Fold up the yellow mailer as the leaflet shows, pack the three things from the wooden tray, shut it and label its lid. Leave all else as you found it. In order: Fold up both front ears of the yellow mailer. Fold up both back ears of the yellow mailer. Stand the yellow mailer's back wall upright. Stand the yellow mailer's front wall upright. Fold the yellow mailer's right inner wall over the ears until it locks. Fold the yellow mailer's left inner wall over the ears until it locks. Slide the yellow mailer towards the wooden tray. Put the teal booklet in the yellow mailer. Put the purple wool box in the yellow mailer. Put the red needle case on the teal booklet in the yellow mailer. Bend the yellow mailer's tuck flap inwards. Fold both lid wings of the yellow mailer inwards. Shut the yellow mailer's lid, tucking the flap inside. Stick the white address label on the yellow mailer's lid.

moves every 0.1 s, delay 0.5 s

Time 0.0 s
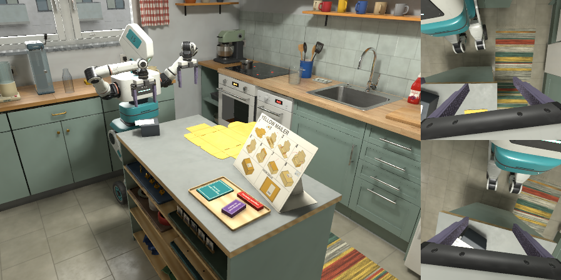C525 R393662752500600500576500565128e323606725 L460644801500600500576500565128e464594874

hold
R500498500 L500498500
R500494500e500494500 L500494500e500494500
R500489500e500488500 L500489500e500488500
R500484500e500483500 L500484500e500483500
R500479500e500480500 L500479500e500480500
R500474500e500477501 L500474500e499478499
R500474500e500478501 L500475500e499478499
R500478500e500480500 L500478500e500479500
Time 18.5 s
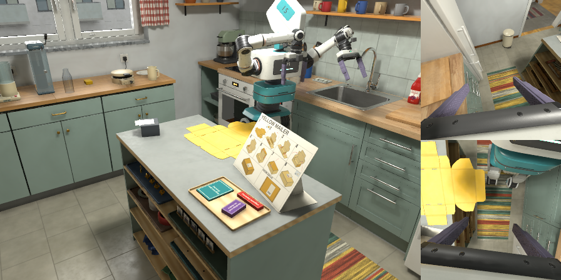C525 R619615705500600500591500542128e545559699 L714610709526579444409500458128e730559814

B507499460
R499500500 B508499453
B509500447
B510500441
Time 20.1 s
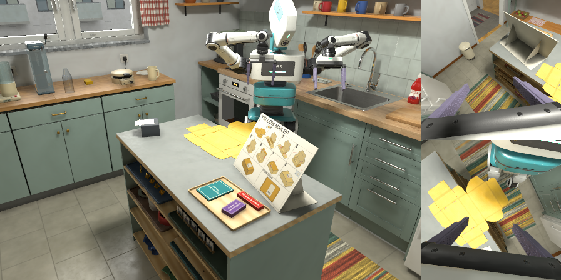C525 R565615701500600500598500483128e499559741 L646609650489579439402500517128e717558722

B513499426
B512499430
B511500435
L501500500 B510500440
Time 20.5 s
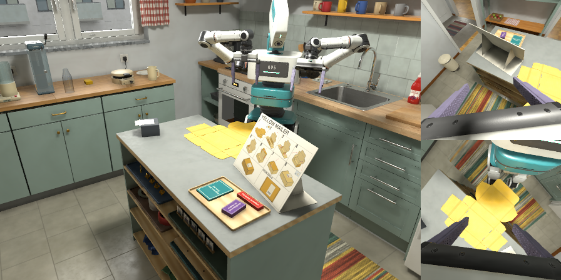C525 R544615709500600500591500459128e490559763 L609610639475579444409500541128e697558691

B509500446
B508499452
B507499459
R501500499 B506500466
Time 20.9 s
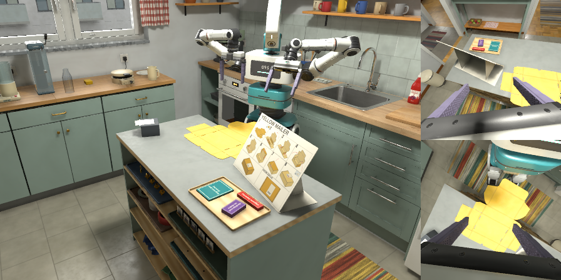C525 R528615719500600500580500440128e487559784 L576610637463579451420500560128e673558670

R501500499 L501500499 B505500473
B503500481
B502500489
L501499500
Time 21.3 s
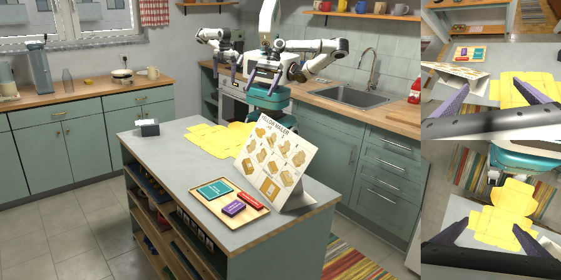C525 R518615729500600500569500428128e488559799 L552610640456579457431500572128e655558658

hold
L501500500
hold
R500500500
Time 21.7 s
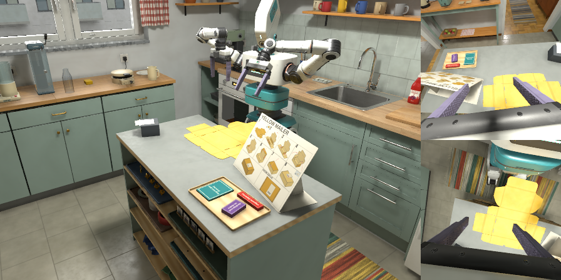C525 R514615734500600500564500423128e489559804 L542610643453579461436500577128e647559654

hold
hold
R492507496499514500500 L493519492503501496475e486511489
R484514492499528501500 L486538484507502491460e473520480
